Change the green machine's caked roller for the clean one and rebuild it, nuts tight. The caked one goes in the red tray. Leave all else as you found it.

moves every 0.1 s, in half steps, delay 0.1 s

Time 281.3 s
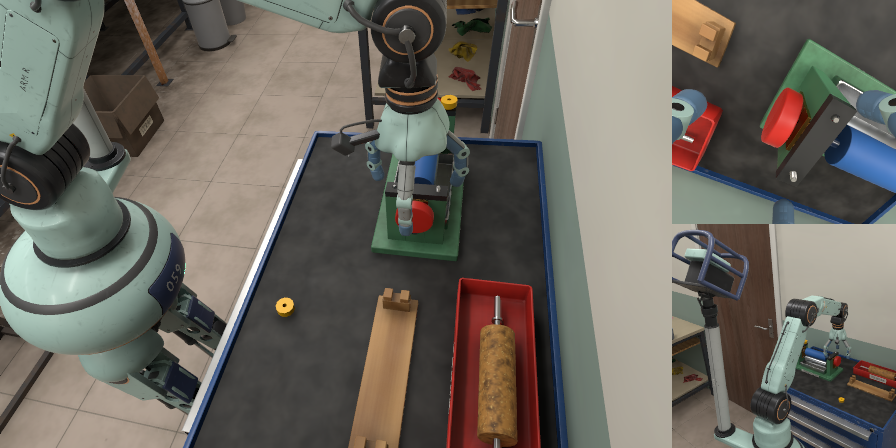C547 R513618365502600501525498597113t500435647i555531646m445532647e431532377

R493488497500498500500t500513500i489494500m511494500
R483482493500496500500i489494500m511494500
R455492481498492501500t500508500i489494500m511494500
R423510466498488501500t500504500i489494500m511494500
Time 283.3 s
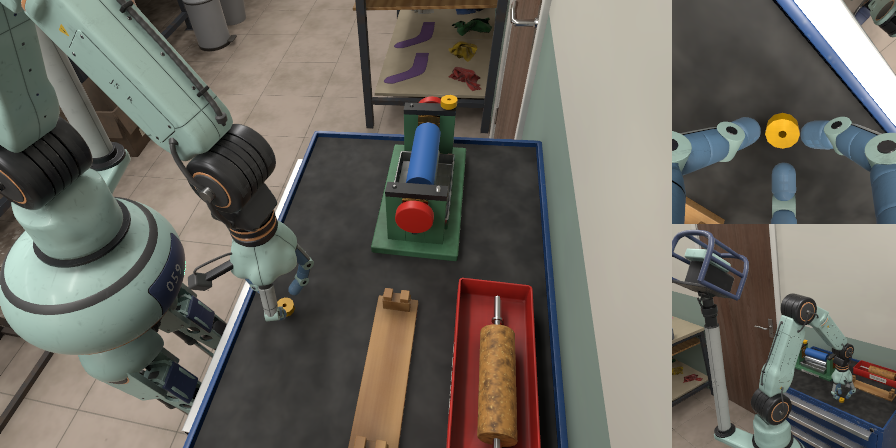C547 R462646343500600500495500600033t500473646i520511645m480511645e410520370

R502506499
R503516498
R503522498
R499526498
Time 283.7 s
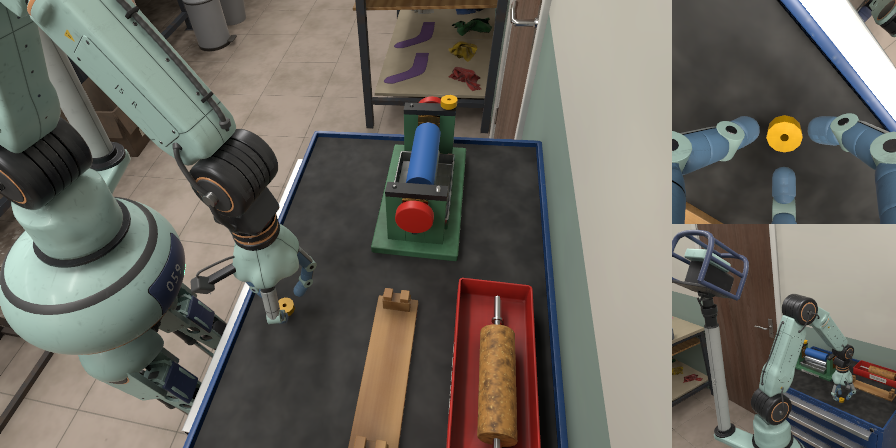C547 R462649343500600500495500600040t500472646i524514646m476514647e412521369

R499520498
R500508500
hold
hold
hold
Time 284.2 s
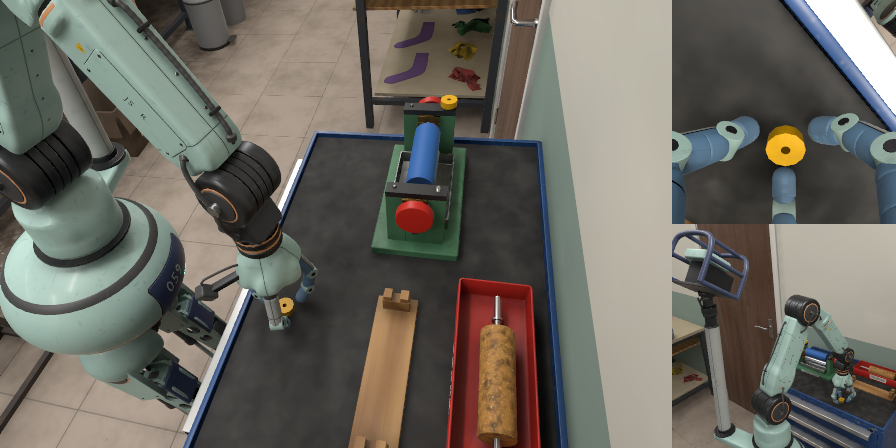C547 R462651343500600500495500600040t500472646i524514646m476514647e413522368

Rt500504500i496498500m504498500
hold
Ri496498500m504498500
Rt500504500i496498500m504497500
Ri496498500m504497500
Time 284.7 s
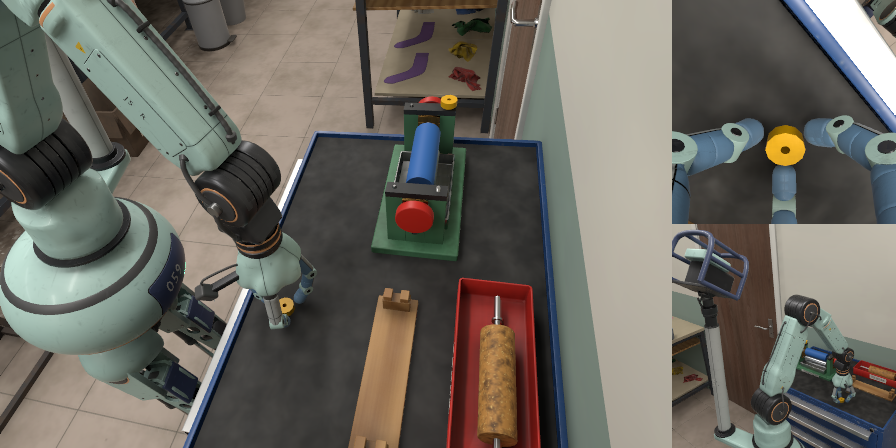C547 R462651343500600500495500600032t500476646i520512646m479512647e413522368

Rt500504500i496497500m504497500
Rt500504500i496497500m505498500
Ri501500500m500501500
Rt500502499i496498498m505498498
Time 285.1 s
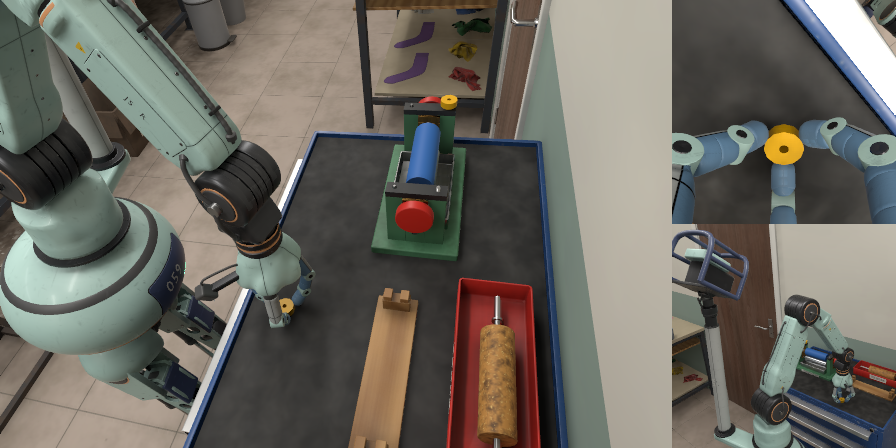C547 R462651343500600500495500600026t500479646i518510647m482510647e413522368

Rt500505497i490495495m510494495
Rt500509495i484492492m515491492
hold
R500496500i486493493
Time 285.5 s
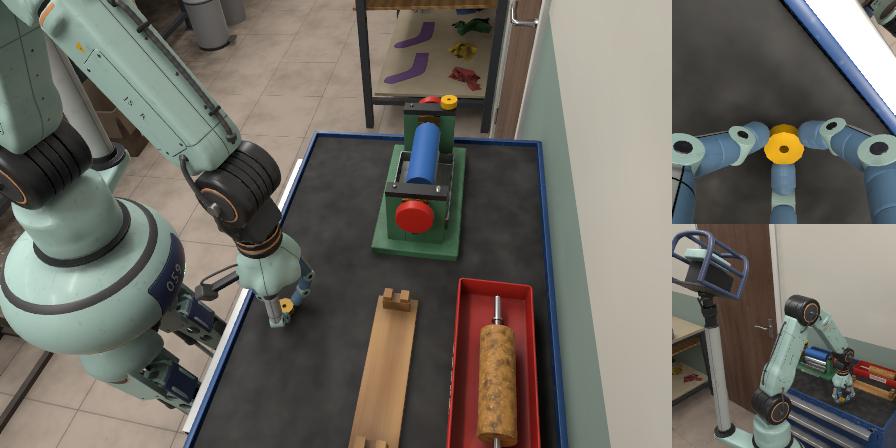C547 R462651343500600500495500600023t500480645i517510646m483509646e413522368

R500486500
R500476500m513493493
R500472500
R500480500
